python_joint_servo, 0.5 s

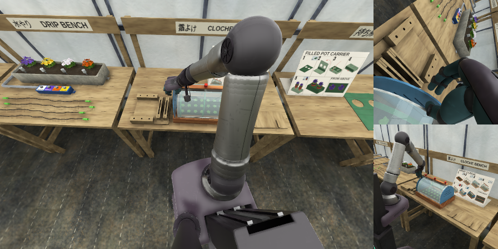R joints 9 28 12 107 62 29 -135, 569 98 204, 39 -10 -92, 25 97 0, 18, tips 15 30 123, 24 63 125, 7 64 125, -10 41 63, -22 39 57. Torso joints 737. Base. Camera 8 140 787, 50 -11 -86, -21 -98 0
arm.servo_j([0.161, 0.486, 0.208, 1.863, 1.081, 0.500, -2.361])
arm.gripper.move(0.018)
arm.move_thumb(0.015, 0.030, 0.123)
arm.move_index(0.024, 0.063, 0.125)
arm.move_middle(0.007, 0.064, 0.125)
arm.move_ring(-0.010, 0.041, 0.063)
arm.move_little(-0.022, 0.039, 0.057)
torso.move(0.737)
base.move(0.000, 0.000, 0.000)

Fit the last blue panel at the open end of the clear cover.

arm.servo_j([0.144, 0.456, 0.188, 1.852, 1.037, 0.525, -2.298])
arm.gripper.move(0.021)
arm.move_thumb(0.015, 0.029, 0.124)
arm.move_index(0.024, 0.064, 0.126)
arm.move_middle(0.007, 0.065, 0.125)
arm.move_ring(-0.010, 0.041, 0.066)
arm.move_little(-0.021, 0.039, 0.060)
